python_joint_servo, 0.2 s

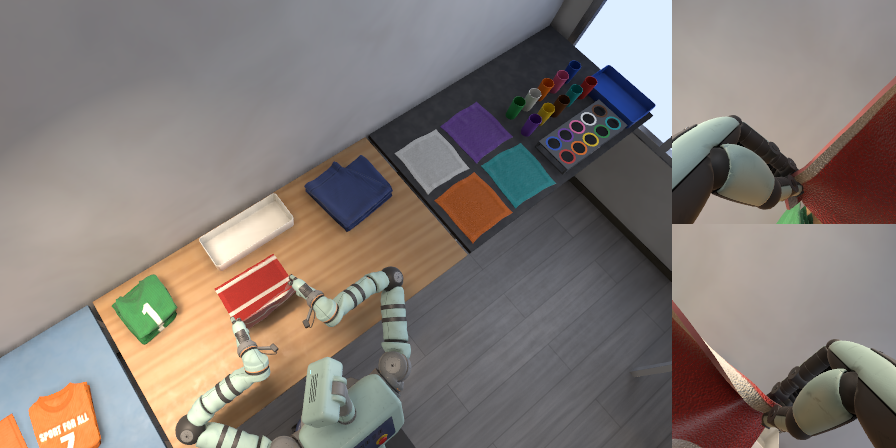R joints 102 63 -44 128 75 -112 108, 589 -105 1030, 58 7 -81, 81 9 58, 2, tips 11 29 105, 18 41 105, 4 45 107. L joints 102 66 -43 130 77 -113 109, 584 121 1030, 58 -5 -81, -81 7 -58, 0, tips 12 -35 104, 18 -40 105, 4 -42 106. Torso joints 81. Base. Camera 171 120 2662, 29 -28 -92, -60 -80 5
right.servo_j([1.788, 1.103, -0.770, 2.234, 1.317, -1.953, 1.882])
right.gripper.move(0.002)
right.move_thumb(0.011, 0.029, 0.105)
right.move_index(0.018, 0.041, 0.105)
right.move_middle(0.004, 0.045, 0.107)
left.servo_j([1.776, 1.145, -0.753, 2.261, 1.349, -1.980, 1.906])
left.gripper.move(0.000)
left.move_thumb(0.012, -0.035, 0.104)
left.move_index(0.018, -0.040, 0.105)
left.move_middle(0.004, -0.042, 0.106)
torso.move(0.081)
base.move(0.000, 0.000, 0.000)

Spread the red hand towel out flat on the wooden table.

right.servo_j([1.789, 1.098, -0.771, 2.225, 1.312, -1.948, 1.875])
right.gripper.move(0.000)
right.move_thumb(0.018, 0.068, 0.083)
right.move_index(0.014, 0.016, 0.090)
right.move_middle(0.004, 0.028, 0.097)
left.servo_j([1.775, 1.143, -0.752, 2.254, 1.345, -1.973, 1.896])
left.move_thumb(0.018, -0.070, 0.082)
left.move_index(0.015, -0.017, 0.090)
left.move_middle(0.004, -0.029, 0.098)
base.move(-0.002, 0.000, 0.000)
